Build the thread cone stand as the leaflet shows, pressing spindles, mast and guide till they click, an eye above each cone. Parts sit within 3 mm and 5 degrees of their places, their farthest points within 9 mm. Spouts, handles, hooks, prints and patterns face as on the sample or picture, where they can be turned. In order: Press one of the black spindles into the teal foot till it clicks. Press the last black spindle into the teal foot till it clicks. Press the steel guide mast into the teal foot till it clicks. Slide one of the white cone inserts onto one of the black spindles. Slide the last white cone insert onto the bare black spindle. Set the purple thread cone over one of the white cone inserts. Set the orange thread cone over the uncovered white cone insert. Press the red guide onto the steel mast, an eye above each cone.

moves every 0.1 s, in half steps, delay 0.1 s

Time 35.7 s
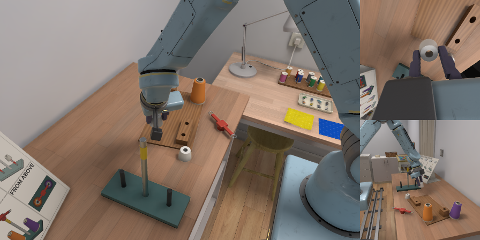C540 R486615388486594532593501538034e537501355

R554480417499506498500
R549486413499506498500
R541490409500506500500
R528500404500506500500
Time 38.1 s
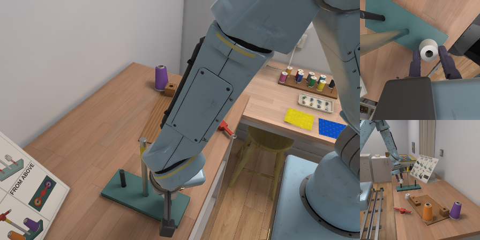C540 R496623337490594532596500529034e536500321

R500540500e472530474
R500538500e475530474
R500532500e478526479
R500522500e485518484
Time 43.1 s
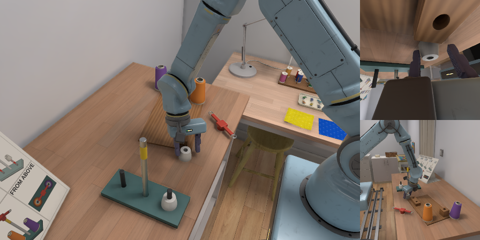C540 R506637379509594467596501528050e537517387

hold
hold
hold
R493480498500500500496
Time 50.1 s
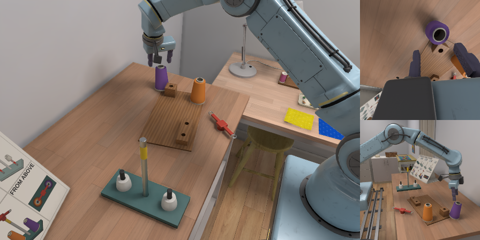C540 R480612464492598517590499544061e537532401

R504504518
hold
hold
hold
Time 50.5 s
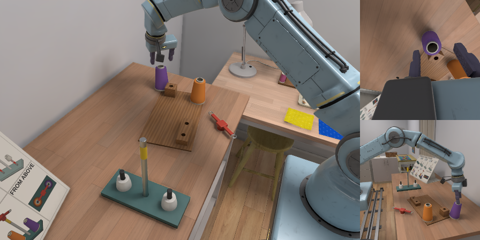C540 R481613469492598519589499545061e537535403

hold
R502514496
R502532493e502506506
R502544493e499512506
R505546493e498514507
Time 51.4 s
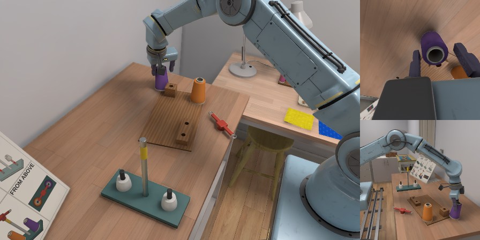C540 R482624467492598519589499545061e537538405

hold
hold
R500500500500500500482
hold
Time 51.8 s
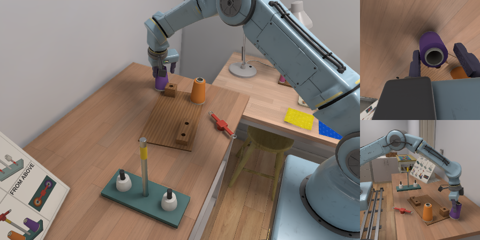C540 R483626467492598519589499545061e537538405

hold
hold
R500500500500500500495
hold
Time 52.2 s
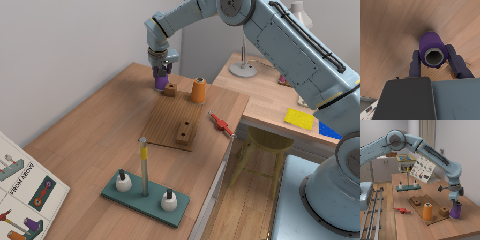C540 R483626467492598519589499545046e537538405

hold
R497474502
R497446505
R494416505503500500500
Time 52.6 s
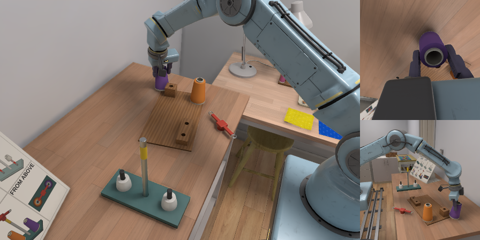C540 R483624467492598519589499545045e537537405

R493402501
R494396487501500502500
R499400470502500503500
R504420443
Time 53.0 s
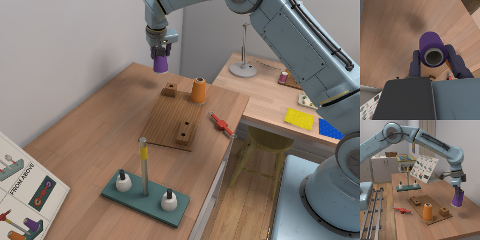C540 R482604467491598520589499545045e540528401

R506442421503500500500
R510466406503500500500
R513484398
R514498395501500502500
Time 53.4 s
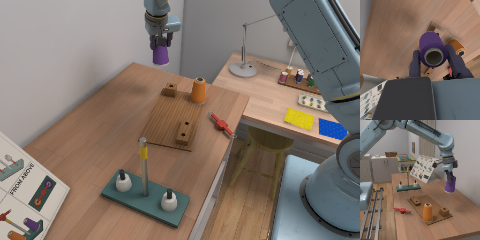C540 R483590451490597523589499545045e544512388

R512504396
R513508393501500502500e517458441
R514508395503500500500e517462441
R515506394503500500500
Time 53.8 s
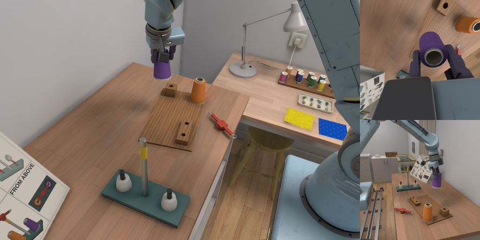C540 R486591428489596524590500545045e548500374

R515504394501500502500
R518502394501500502500
R519498398
R522494396503500500500
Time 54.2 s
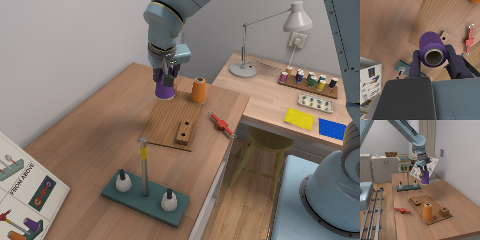C540 R489592404487596526590500544045e551493360

R523494397
R525496399501500502500
R522502399501498502500
R519510395503498500500
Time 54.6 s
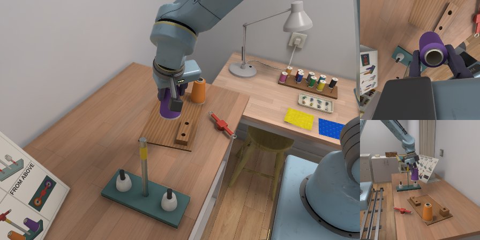C540 R494591382487595527590500544045e557488347

R513518398503500500500
R506528401
R502534402501500502500
R496538404501500502500
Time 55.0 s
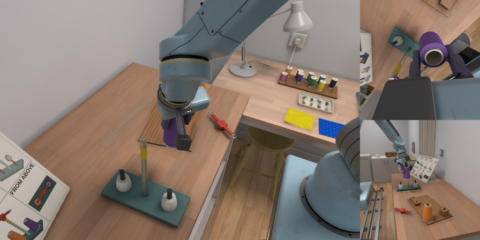C540 R497595359485595529589500545045e558487336

R495538407501500502500
R494530428
R496522450e479512476
R496514470500500500500e486508488
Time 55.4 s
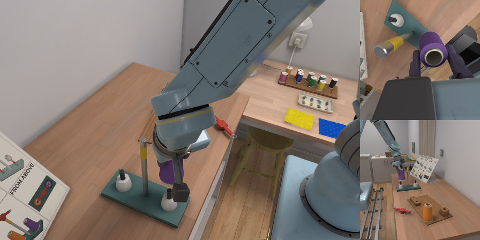C540 R496603340484594530589501545045e552490325

R499506486
R499502496
hold
hold
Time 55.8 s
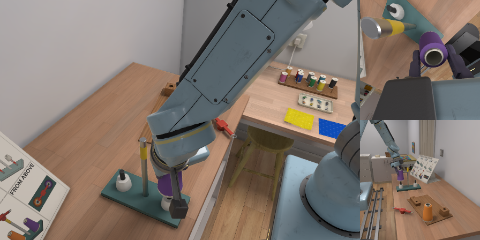C540 R496605335484594530589501545045e550491324

hold
R500508500
R500520500
R500536500
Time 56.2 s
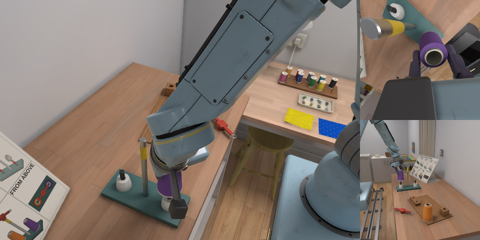C540 R495606335484594530589501545045e550491323

R500546500
R500546500
R503540500
R503538500
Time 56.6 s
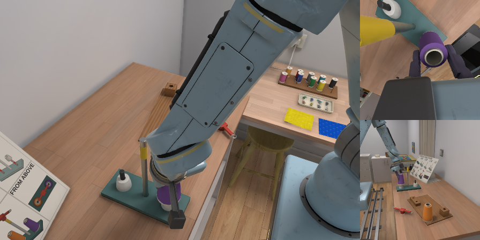C540 R495615336484594530589501545045e543496319

R500532500
R500522500
R500516500
R500508500
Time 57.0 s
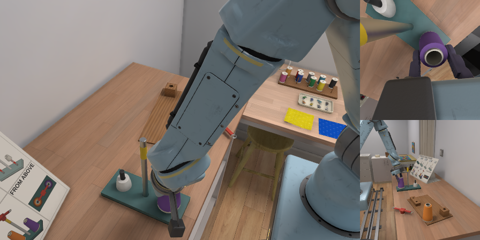C540 R495622336484594530589501545045e538500315

hold
hold
R500500500500500500513
hold
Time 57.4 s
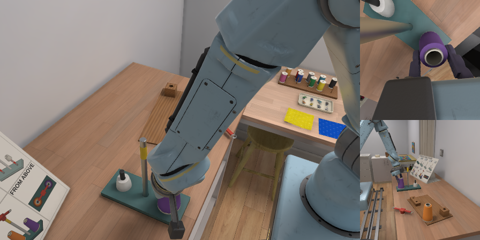C540 R495623336485594530589500545045e537501314

hold
hold
hold
hold
R496476498
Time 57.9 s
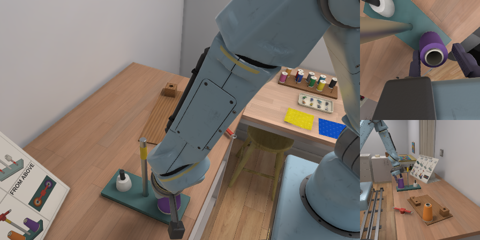C540 R495623336485594530589501545058e537501314

R492450496
R496422498
R501406502500500500503
R512402519499500498500
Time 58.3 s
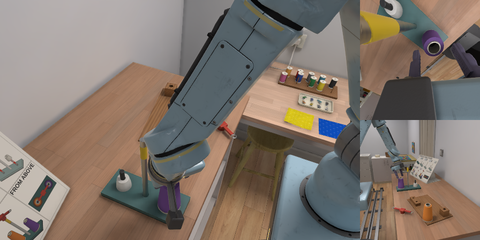C540 R494610335484594530589501545058e544495320

R518416539496500498500
R519442569492500496500
R518468593488500494500
R513486604485500491500
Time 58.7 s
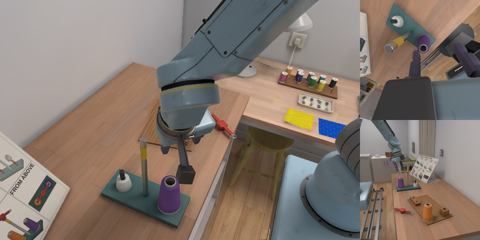C540 R498594346486596526589501545061e560486331

R512492605485500491500
R514494608485500494500
R517496609485500494500
R525500605487500493500
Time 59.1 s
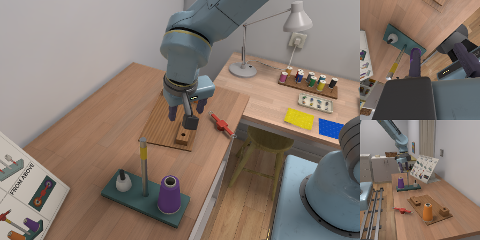C540 R502592370492599515590501545061e562485344

R529504602487500493500
R537508601487500493500
R540514599487500493500
R540522596487498493500
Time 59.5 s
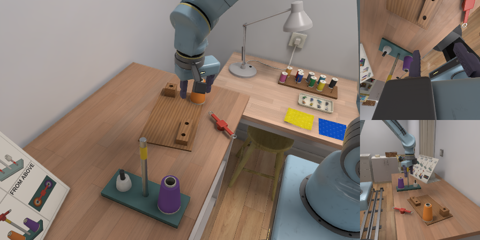C540 R509593392497600504590501544061e562487357

R538528597485500491500
R531532598485500491500
R525536600485500494500
R518538598485500494500e488552588
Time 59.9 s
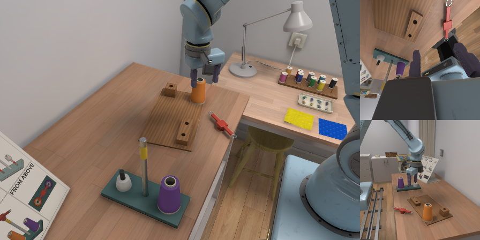C540 R516600414503600492589501545061e559494373

R511538598487500493500
R502538600489500493500
R498536594491500495500
R495528575492500496500
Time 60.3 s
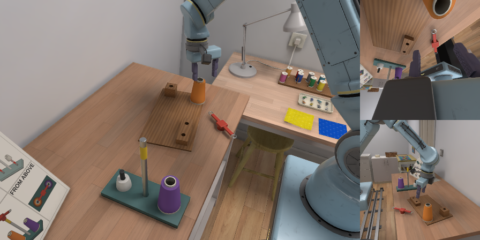C540 R518608436508598482590501544061e555507392

R495520555495500497500
R495512532
R497506515
R499500506500500500500
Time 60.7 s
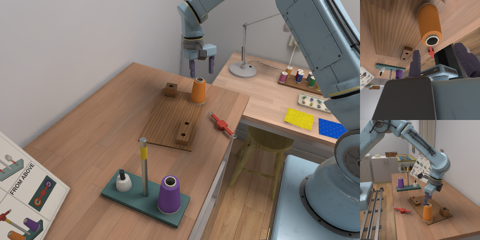C540 R517612446510597479590500545061e552518401

hold
R500500500
hold
R499504498
R499516498
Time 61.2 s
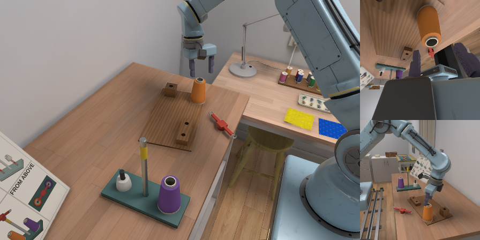C540 R517612447510597479590500545061e552518402

R496530498
R497542500
R500546500
R503540500
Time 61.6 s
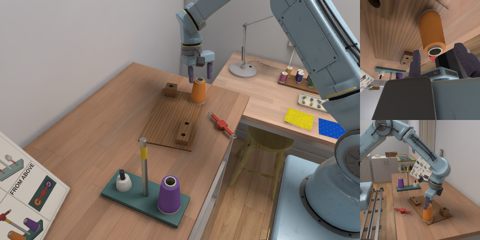C540 R517619446510597479589501545061e551521403

R504530502
R504516502
R504508502
hold
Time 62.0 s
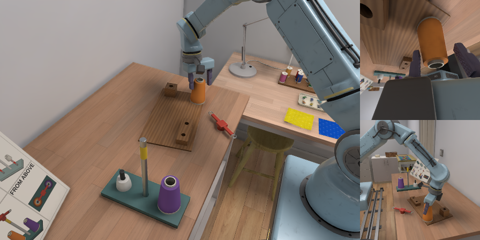C540 R518625447510597479590500545061e550525406

hold
R500500500500500500482
hold
hold
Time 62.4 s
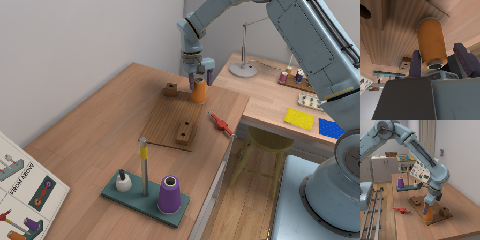C540 R518625447510597479590500545058e550525406

hold
R500500500500500500496
hold
hold
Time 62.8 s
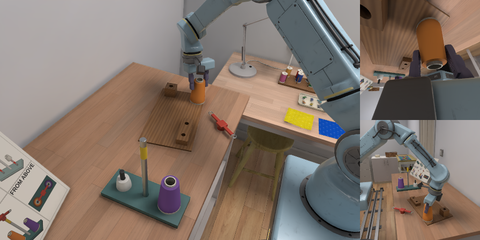C540 R518625447510597479590500545045e550525406

R494486489
R487474474
R475464449
R465460426
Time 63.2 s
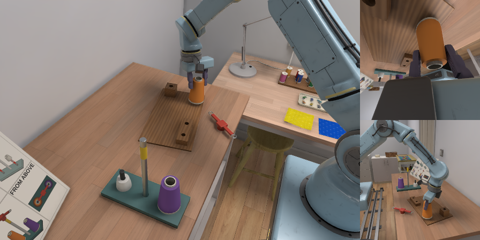C540 R516621443510597479590501544045e550522404

R456458412
R455462411
R454466409
R454468406
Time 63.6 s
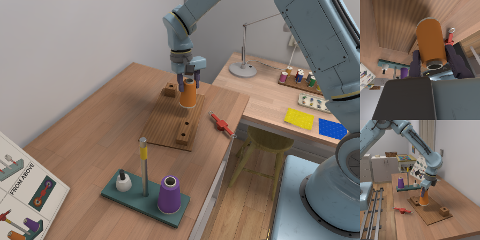C540 R506613424510597479590500544045e547513392

R454470406
R454472409
R454472409
R453474405e491482456
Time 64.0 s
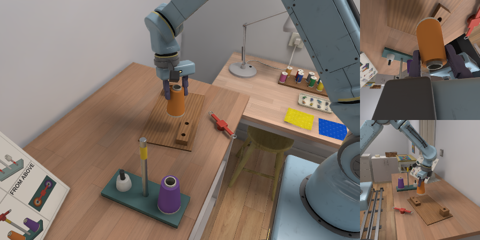C540 R496607404510597479590500545045e544507380

R452478408e488486459
R454482409
R451486406
R453488405
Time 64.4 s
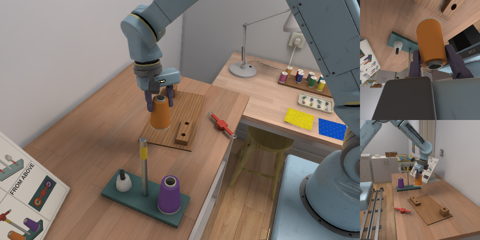C540 R486602383510597479589500545045e541503370

R450494404
R448500406
R448510408
R450516414
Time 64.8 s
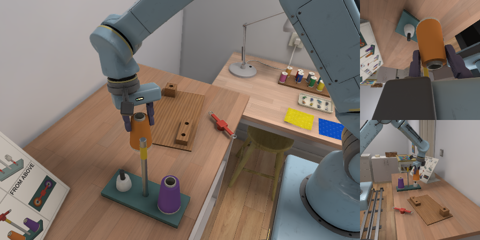C540 R475601362510597478589500545045e535504360

R460516433
R470514452
R483508472
R490504487
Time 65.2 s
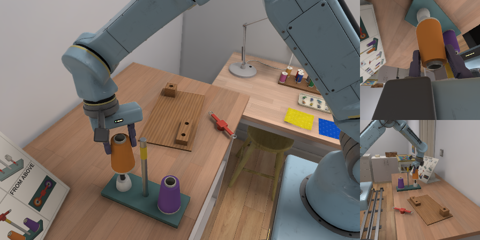C540 R467605349510597478589500545045e528508353

hold
hold
hold
R501510502
R501522502
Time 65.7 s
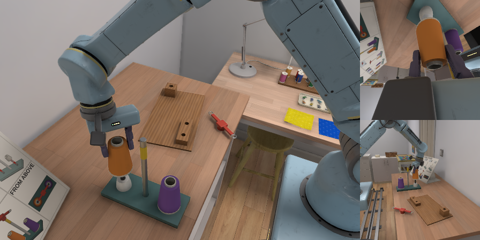C540 R466605348510597478590501545045e527509352

R500536500
R500544500
R500546500
R500544500
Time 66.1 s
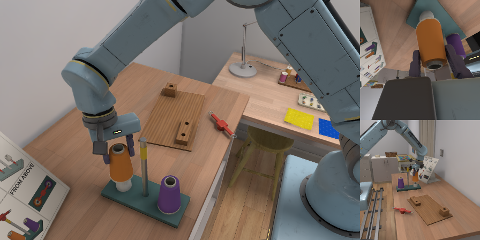C540 R466612348510597478589501545045e524512353

R500538500
R503532500
R501522502
R500516500
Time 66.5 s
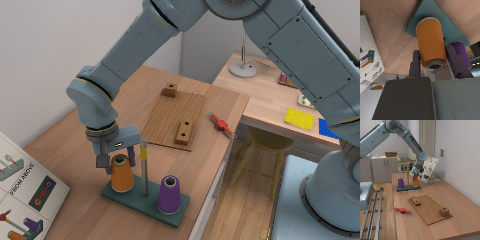C540 R466621348510597478589501545045e520516354

hold
hold
R500502500500500500513
hold
